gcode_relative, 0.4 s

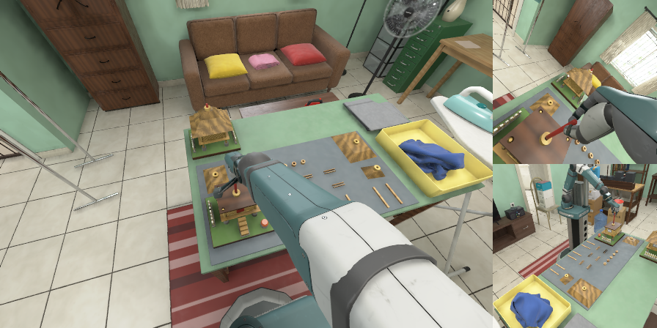R 31 561 279, 0 4 -100, -3 100 4, 0, tips 15 36 124, 16 56 125, 6 45 63. Base. Head 72 54. Camera -37 242 803, 18 55 -81, 95 -32 0

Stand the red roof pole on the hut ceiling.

G91 G1 X-0.4 Y-0.6 Z-6.8
